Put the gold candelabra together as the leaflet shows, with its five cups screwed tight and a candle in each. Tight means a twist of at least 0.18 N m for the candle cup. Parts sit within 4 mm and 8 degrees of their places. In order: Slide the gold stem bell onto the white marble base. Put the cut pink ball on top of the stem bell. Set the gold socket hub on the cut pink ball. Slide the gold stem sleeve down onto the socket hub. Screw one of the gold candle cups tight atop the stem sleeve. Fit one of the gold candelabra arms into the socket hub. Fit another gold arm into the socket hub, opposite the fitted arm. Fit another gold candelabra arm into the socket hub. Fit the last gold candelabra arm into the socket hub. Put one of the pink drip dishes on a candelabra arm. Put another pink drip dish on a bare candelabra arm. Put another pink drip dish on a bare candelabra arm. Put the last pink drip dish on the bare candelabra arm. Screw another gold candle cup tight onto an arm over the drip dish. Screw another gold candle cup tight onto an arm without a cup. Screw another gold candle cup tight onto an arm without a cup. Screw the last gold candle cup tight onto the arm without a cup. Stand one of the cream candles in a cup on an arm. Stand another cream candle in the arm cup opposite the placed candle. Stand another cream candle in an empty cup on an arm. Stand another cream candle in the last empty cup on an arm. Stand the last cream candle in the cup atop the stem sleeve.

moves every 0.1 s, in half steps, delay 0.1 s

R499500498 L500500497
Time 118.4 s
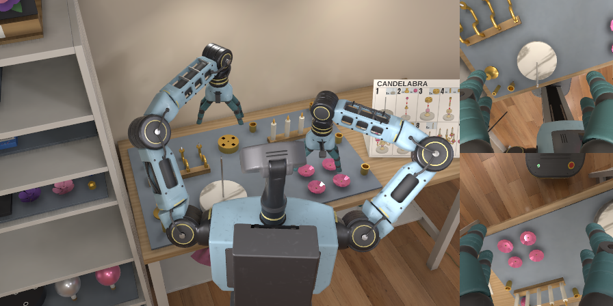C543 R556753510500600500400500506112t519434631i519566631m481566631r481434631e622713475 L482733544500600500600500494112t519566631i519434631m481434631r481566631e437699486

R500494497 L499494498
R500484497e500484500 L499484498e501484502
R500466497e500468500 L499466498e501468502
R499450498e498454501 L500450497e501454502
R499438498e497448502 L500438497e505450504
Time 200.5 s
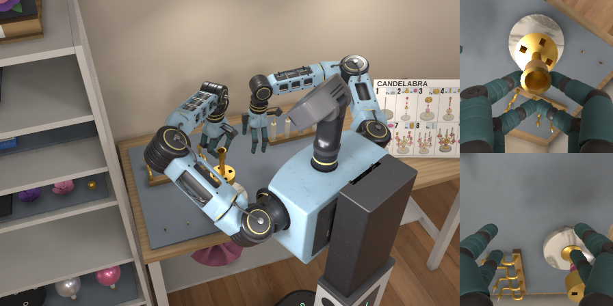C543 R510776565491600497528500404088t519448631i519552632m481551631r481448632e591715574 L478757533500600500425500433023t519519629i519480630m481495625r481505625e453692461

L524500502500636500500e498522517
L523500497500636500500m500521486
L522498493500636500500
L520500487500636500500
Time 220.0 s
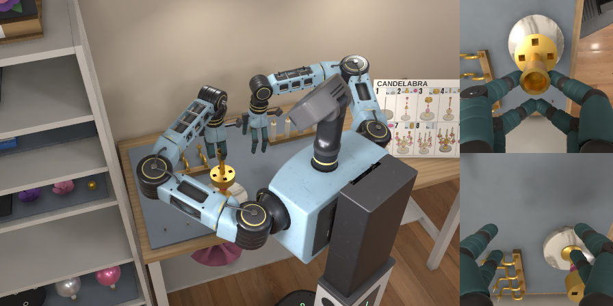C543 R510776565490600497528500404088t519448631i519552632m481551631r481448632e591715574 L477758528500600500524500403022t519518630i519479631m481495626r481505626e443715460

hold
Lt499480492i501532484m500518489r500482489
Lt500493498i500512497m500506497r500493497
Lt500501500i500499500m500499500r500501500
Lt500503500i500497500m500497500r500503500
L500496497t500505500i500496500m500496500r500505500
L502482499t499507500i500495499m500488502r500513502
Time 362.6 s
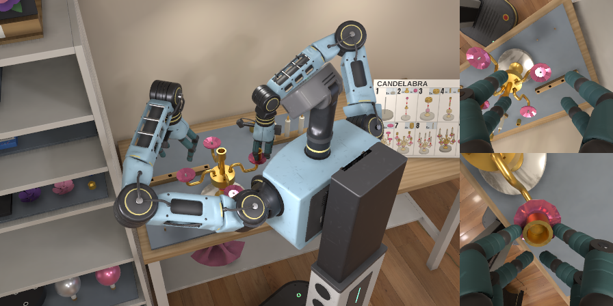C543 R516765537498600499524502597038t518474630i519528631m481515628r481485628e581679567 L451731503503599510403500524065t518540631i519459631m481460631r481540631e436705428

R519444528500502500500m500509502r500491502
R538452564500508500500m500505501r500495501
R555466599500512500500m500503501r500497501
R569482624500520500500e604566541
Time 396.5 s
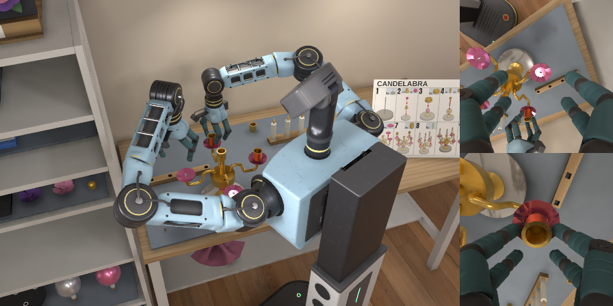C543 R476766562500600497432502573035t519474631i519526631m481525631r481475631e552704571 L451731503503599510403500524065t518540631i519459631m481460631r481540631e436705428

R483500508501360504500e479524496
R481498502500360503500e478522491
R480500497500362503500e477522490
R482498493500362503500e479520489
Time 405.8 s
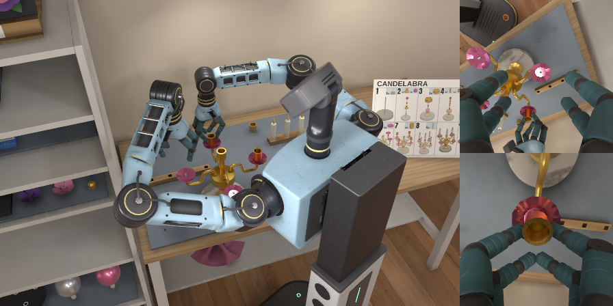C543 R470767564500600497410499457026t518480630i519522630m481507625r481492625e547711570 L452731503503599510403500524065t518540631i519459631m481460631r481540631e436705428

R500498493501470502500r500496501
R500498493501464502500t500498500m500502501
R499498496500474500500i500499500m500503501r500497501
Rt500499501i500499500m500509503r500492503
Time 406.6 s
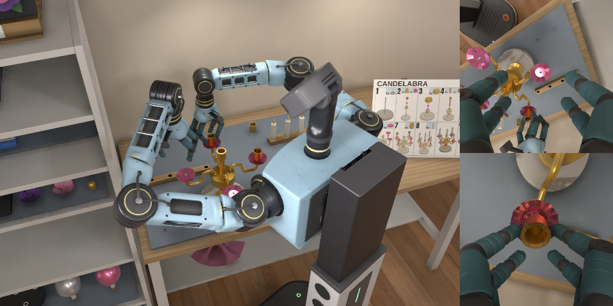C543 R469767562501600497420499439033t518475631i519525631m481523630r481477630e546712569 L451731503503599510403500524065t518540631i519459631m481460631r481540631e436705428

R504498502t500502500i500498500m500499500r500501500
R504498502500502503500t500508498i500486496m500486497r500514497
R504498502t500516493i500474489m500473489r500526489
R504498502501504502500t500525488i500462479m500463479r500536479
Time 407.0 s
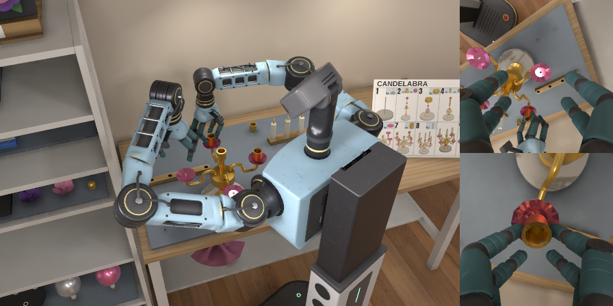C543 R470767563500600497420498440025t518479630i519521631m481517629r481483629e546712570 L451731503503599510403500524065t518540631i519459631m481460631r481540631e436705428

R504498502500506500500i500464480m500472483r500527483
R506500501500514500500t500526488i500461478m500478486r500522486
R510500503500538500500
R511500504499554498500e504494502
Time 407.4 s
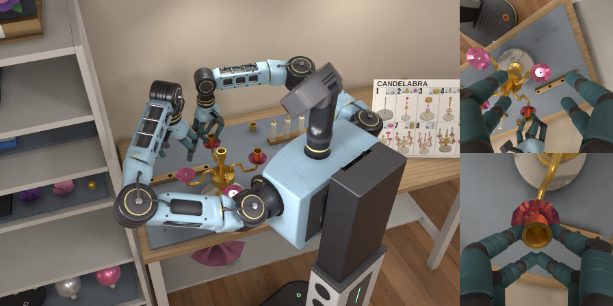C543 R470767563499600497417498445023t518481629i519520630m481505625r481495625e547712570 L451731503503599510403500524065t518540631i519459631m481460631r481540631e436705428

R510498503499544498500
hold
hold
hold
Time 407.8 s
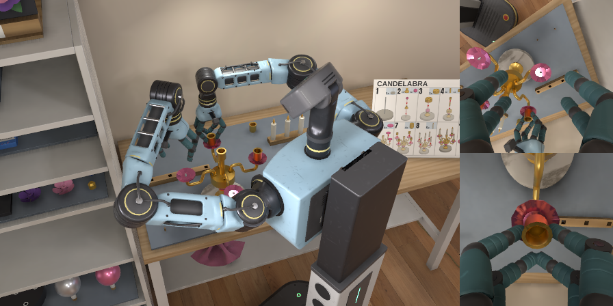C543 R471767563500600497406498465023t518481629i519520630m481505625r481495625e548711571 L452731503503599510403500524065t518540631i519459631m481460631r481540631e436705428

R506500501502526499500
R508498501502546499500
R508498501500542500500
R506498501500524500500
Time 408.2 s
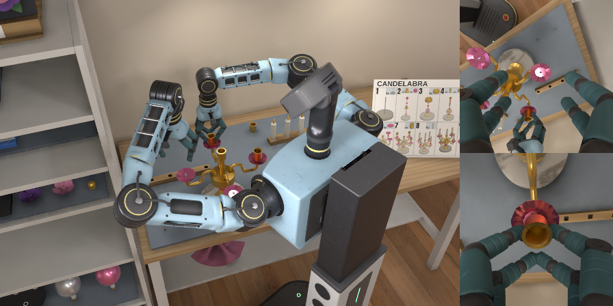C543 R472767563500600498402499481023t518481629i519520630m481505625r481495625e548711571 L452731503503599510403500524065t518540631i519459631m481460631r481540631e436705428

hold
hold
hold
Rt501513496i500479492m500488494r500512494
Rt500501500i500501500m500499500r500499500
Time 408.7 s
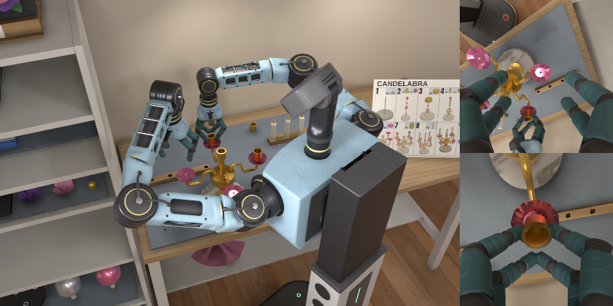C543 R472767563500600498401499486023t517481629i519520630m481505625r481495625e549710571 L452731503503599510403500524065t518540631i519459631m481460631r481540631e436705428

Rt500498500i500502500m500502500r500498500
R503496500t500496500i500504500m500504500r500496500
R504480499t500492500i500506500m500513502r500488502
R506462501t501491501i500507500m500516504r500485504
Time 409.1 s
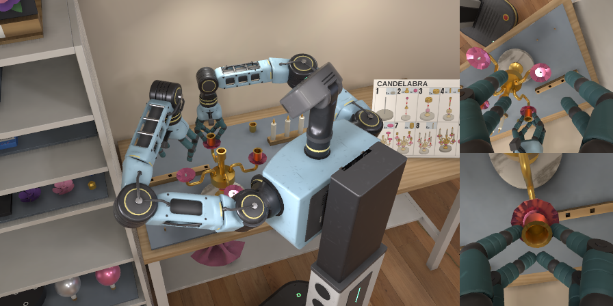C543 R472767564500600498401499487030t517477630i519524631m481508626r481491626e549710571 L451731503503599510403501524065t518540631i519459631m481460631r481540631e436705428

R510444510500496500500t501496501i500504500m500515504r500485504e506474495
R519438528500490500500i500501500m500511503r500489503
R538450564500470500500m500507501r500493501
R557470598500448500500m500504501r500495501
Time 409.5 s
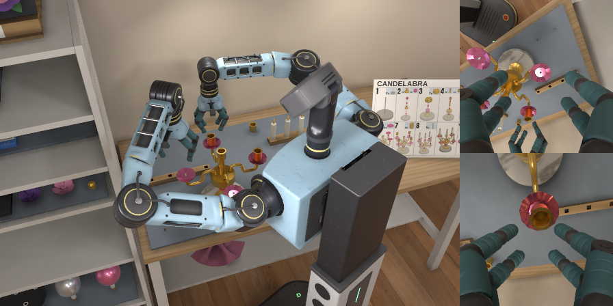C543 R473757566500600498402499483040t518472631i519528631m481524630r481476630e550706571 L451731503503599510403500524065t518540631i519459631m481460631r481540631e436705428

R572488624500426500500m500503501
R579498636502416499500e558512534
R579508633503412500500m500501500e551514531
R576522626503412500500e548520526
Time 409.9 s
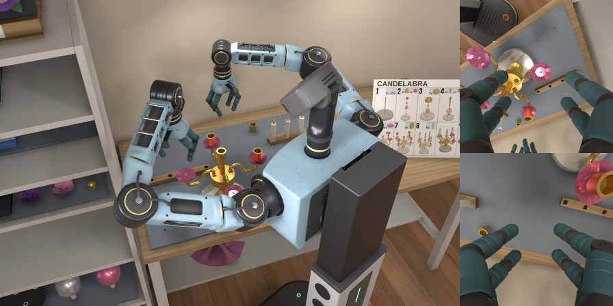C543 R485755588500600497419499442040t518472631i519528631m481528631r481472631e560708577 L452731503503599510403500524065t518540631i519459631m481460631r481540631e436705428

R567554615503412500500e541534524
R562586608503410500500e530546523
R557612598503408500500e525556519
R552624588503408500500e517562515
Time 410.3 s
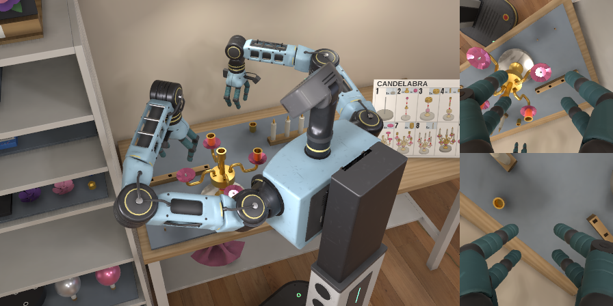C543 R497765609500600498461498408040t518472631i519528631m481528631r481472631e568713582 L452731503503599510403500524065t518540631i519459631m481460631r481540631e436705428

R545626576503410500500e509560508
R540620565504418502500
R532598549504434502500
R523572533503452500500
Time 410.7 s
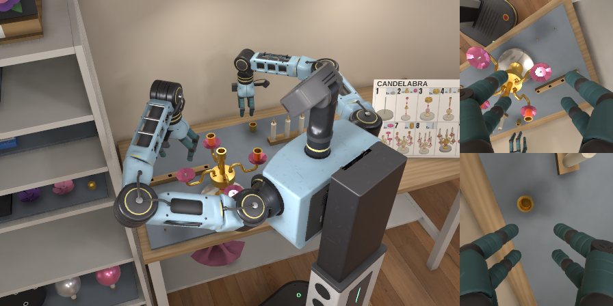C543 R505787623500600499514499401040t518472631i519528631m481528631r481472631e570723584 L452731503503599510403500524065t518540631i519459631m481460631r481540631e436705428

R512540519503472500500
R505518506
hold
hold
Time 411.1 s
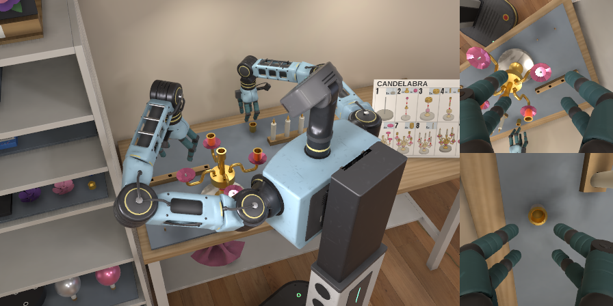C543 R507794626500600500530500405040t518472631i519528631m481528631r481472631e570728584 L452731503503599510403500524065t518540631i519459631m481460631r481540631e436705428

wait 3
R500498497
R499498496
hold
hold
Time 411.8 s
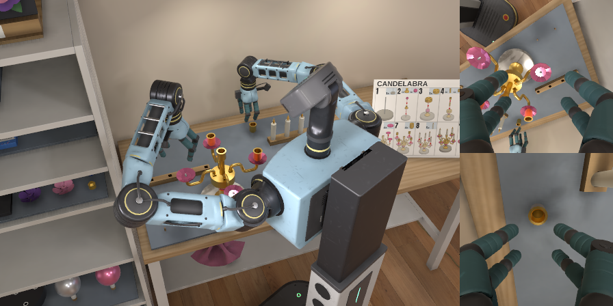C543 R507794626500600500530500405040t518472631i519528631m481528631r481472631e570728584 L452731503503599510403500524065t518540631i519459631m481460631r481540631e436705428

hold
R503518498498500501500
R505538496
R505560496
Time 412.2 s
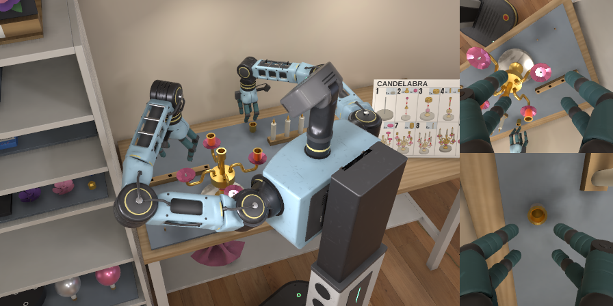C543 R506796626500600500530500405040t518472631i519528631m481528631r481472631e570728584 L452731503503599510403500524065t518540631i519459631m481460631r481540631e436705428

R503570498
R502564499
R502552499
R502530496
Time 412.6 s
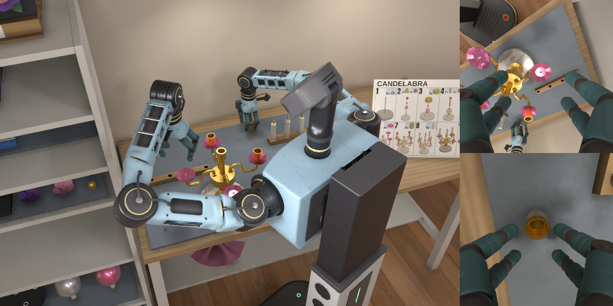C543 R507808626500600499530499405040t518472631i519528631m481528631r481472631e568734583 L452731503503599510403500524065t518540631i519459631m481460631r481540631e436705428

R503512498
hold
hold
hold
Rt500512500i500489500m500488500r500512500
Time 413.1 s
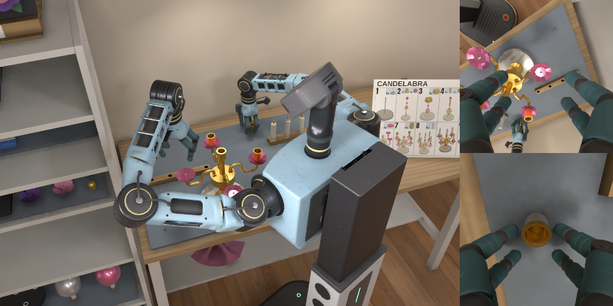C543 R507811626500600499530500405040t518472631i519528631m481528631r481472631e567736583 L452731503503599510403500524065t518540631i519459631m481460631r481540631e436705428

hold
Rt500511500i500488500m500488500r500511500
Rt500506498i500489497m500490497r500509497
Rt500516492i500474488m500479489r500521489
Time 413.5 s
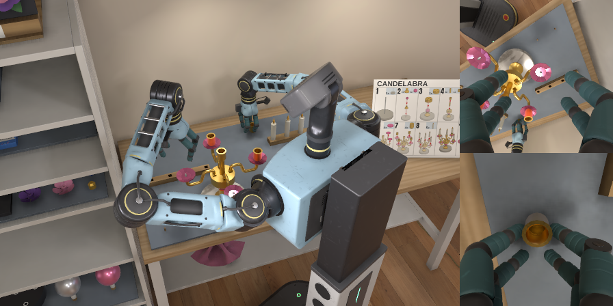C543 R507811626500600500530500405025t518480632i519522632m481516631r481483631e567736583 L452731503503599510403500524065t518540631i519459631m481460631r481540631e436705428

Rt500524487i500462478m500469480r500531480
R500490497i500464479m500476484r500525484
R498472491500498500500t500524488i500463478m500480487
R489448476500494500500i500462477r500520487e505468506
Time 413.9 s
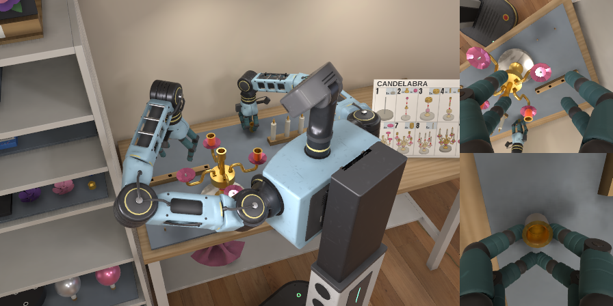C543 R507810626500600499530500405022t518482630i519520631m481505625r481495625e568736583 L452731503503599510403500524065t518540631i519459631m481460631r481540631e436705428

R475426451500488500500
R459410423500476500500
R451402402500464500500
R443398392499454498500
